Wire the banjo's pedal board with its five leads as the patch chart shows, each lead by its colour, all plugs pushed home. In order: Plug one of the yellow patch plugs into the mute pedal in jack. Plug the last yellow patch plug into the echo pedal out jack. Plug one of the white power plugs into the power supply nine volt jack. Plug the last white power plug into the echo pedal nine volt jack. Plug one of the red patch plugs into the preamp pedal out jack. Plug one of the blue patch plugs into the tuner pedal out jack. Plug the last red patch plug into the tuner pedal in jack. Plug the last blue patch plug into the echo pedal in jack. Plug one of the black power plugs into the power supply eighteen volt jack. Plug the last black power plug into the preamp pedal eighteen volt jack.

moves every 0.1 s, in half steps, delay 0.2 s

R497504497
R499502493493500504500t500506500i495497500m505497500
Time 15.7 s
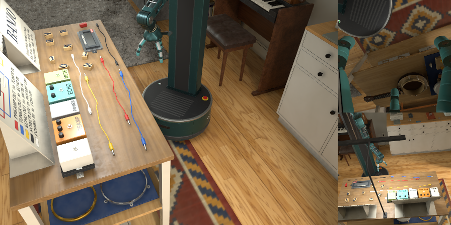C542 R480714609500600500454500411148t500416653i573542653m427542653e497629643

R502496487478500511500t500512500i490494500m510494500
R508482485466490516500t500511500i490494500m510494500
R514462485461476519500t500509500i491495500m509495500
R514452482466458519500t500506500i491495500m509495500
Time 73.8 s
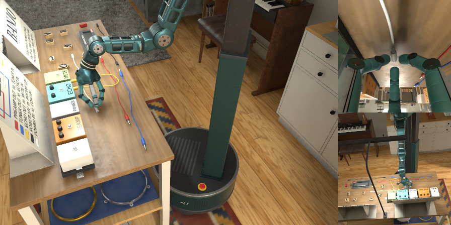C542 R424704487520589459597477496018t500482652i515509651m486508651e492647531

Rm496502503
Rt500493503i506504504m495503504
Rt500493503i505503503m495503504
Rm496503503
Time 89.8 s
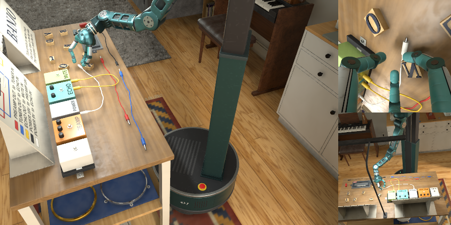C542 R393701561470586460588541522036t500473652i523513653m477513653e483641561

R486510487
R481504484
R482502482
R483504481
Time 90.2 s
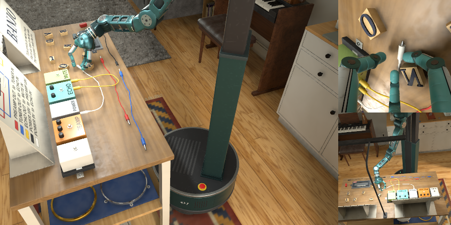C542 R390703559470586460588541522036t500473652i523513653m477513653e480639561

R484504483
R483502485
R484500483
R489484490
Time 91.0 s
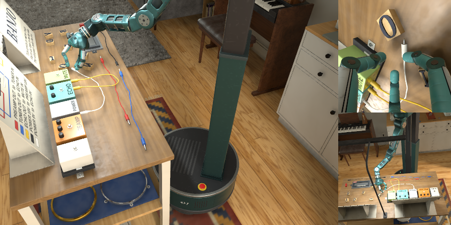C542 R386697555472588462588540525036t500473652i523513653m477513653e479639559

R500478491545458489500
R498488490552452489500
R500494491552452494500
R503496490552454498500
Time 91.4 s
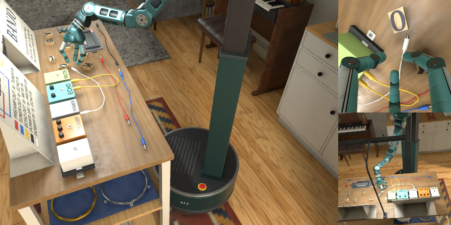C542 R387691554485598484579521558036t500473652i523513653m477513653e473636556

R505496489554452504500
R507498490552452507500
R507500490549454513500
R507502490542460514500
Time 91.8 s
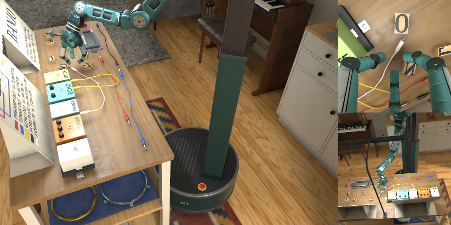C542 R388689553483597516554495584036t500473652i523513653m477513653e473637549

R505504489534468512500
R503504493519482507500
R502504496507492503500
hold
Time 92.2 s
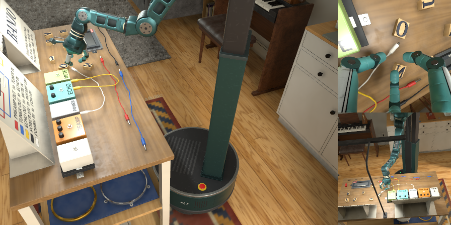C542 R389689551470589534535478591036t500473652i523513653m477513653e479641545

hold
R488518512498496499500t500502500i497498500m503498500
R480534524498492499500t500504500i495497500m505497500
R475548528500484500500
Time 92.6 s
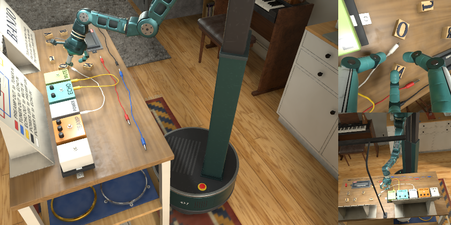C542 R389690552469589533533478592035t500474652i522513653m477513653e478641545

R476554526500480500500t500504501i496498500m504497500
R482556523500480500500t500504501
R486552515500484500500t500502499i496497498m504498498
R491544509500490500500t500509496i488493494m512493494
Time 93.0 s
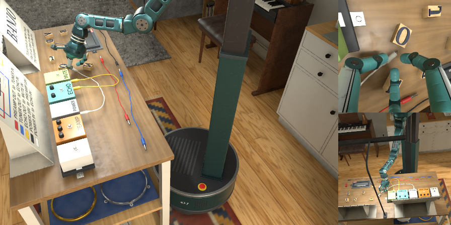C542 R384700558465589529522478595024t500479653i517510653m483510653e473637549

R496534505t500501500i499500500m501500500
R499522502i503502502m497502502
hold
Rt500494503m494503502
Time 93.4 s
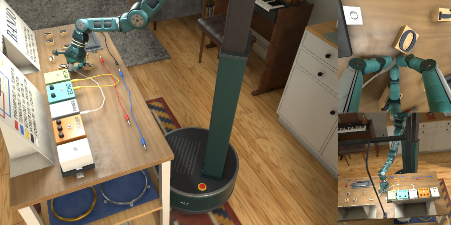C542 R383705559463589527518478596013t500486650i513508651m488507651e470634550

Rt500493504m494504503
Rt500492504m493504503
Rt500491505
Rt500493504i497498500m495503503
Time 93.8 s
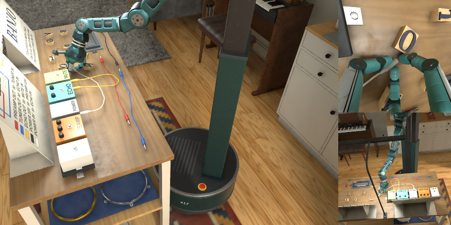C542 R383705559463589527518478596015t500486650i516509653m487508651e470634550

Rt500495502i495497500m497502502
Rt500496502
Rt500498501i499499499m498501501
Rt500510496i485491490m513492493
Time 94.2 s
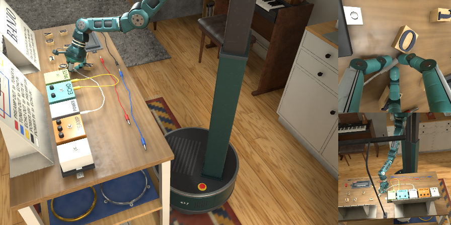C542 R383705559463589527518478596013t500485651i512507653m486508651e470634550

Rt500514493i480489486m518489489
Rt500511495i485491490m515491491
Rt500507497i493496497m510494495
Ri493496497m511493494
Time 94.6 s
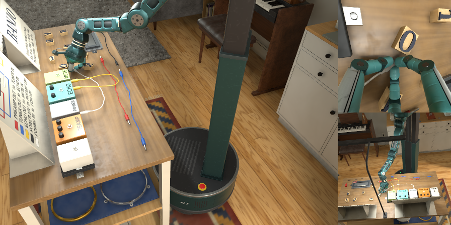C542 R382706559463589527518478596005t500488650i508504649m489506650e470634550

Rt500509496i492495496m512493493
Rt500510495i491495495m513492492
Ri490494494m514491491
R504514502t500511494i489494494m515490490
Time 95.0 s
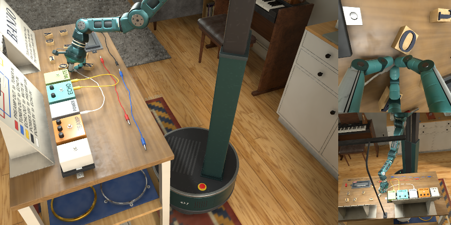C542 R383706559463589528518478596006t500488650i508504649m489506650e470634550

R504510502t500512493i488493493m516490489
Rt500513493i487493493m517489489
R503510499t500514492i487492492m517489488
R503510499499500497500i486492491m517488488
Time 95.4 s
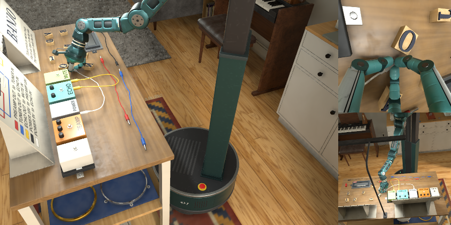C542 R383705559463589528518478596004t500489650i507504649m490506649e470635550

Rt500514491i485491490m518488486
Rt500515492m519487486
Rt500515491i484491489m520486485
Ri483490488m521486483
